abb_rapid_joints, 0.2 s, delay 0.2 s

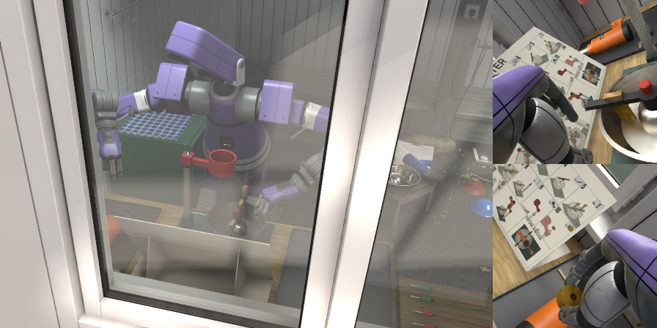R joints 72 68 -18 127 79 -87 17, 445 -251 237, 0 -3 -100, 88 48 -1, 23, tips 15 27 124, 24 65 126, 6 66 125, -10 43 56. L joints 53 85 -29 122 113 -44 -38, 428 224 159, 13 -22 -97, -49 84 -25, 23, tips 15 -20 124, 15 -73 125, 7 -44 74, -10 -40 66. Torso joints 397. Base. Camera 1659 399 1087, -84 -17 -51, -22 97 5
T_ROB_R: MoveAbsJ [71.5,67.8,-17.9,127.2,79.5,-86.8,17.0], vmax, fine, tool0;
T_ROB_R: g_MoveTo 22.9;
T_ROB_R: Set_thumb [15.5,27.3,124.3];
T_ROB_R: Set_index [23.8,64.9,125.5];
T_ROB_R: Set_middle [6.1,65.6,125.2];
T_ROB_R: Set_ring [-10.0,43.0,56.0];
T_ROB_L: MoveAbsJ [53.3,84.9,-29.0,122.3,112.8,-43.5,-38.1], vmax, fine, tool0;
T_ROB_L: g_MoveTo 23.5;
T_ROB_L: Set_thumb [15.2,-19.9,124.2];
T_ROB_L: Set_index [15.3,-73.1,125.4];
T_ROB_L: Set_middle [6.6,-43.7,74.4];
T_ROB_L: Set_ring [-10.0,-40.1,66.2];
Set_torso [396.9];
Set_base [0.0,0.0,0.0];

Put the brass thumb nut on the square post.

T_ROB_R: MoveAbsJ [91.6,54.5,-25.7,130.4,85.8,-100.2,23.8], vmax, fine, tool0;
T_ROB_R: g_MoveTo 8.1;
T_ROB_R: Set_thumb [16.6,45.3,119.2];
T_ROB_R: Set_index [22.4,55.8,123.1];
T_ROB_R: Set_middle [6.3,57.1,122.1];
T_ROB_R: Set_ring [-10.0,43.1,56.0];
T_ROB_L: MoveAbsJ [53.2,85.0,-29.1,122.2,113.0,-43.4,-38.3], vmax, fine, tool0;
T_ROB_L: g_MoveTo 23.7;
T_ROB_L: Set_thumb [15.1,-19.9,124.2];
T_ROB_L: Set_index [15.3,-73.8,125.4];
T_ROB_L: Set_middle [6.6,-43.8,74.5];
T_ROB_L: Set_ring [-10.0,-40.1,66.3];
Set_base [0.0,0.1,0.0];
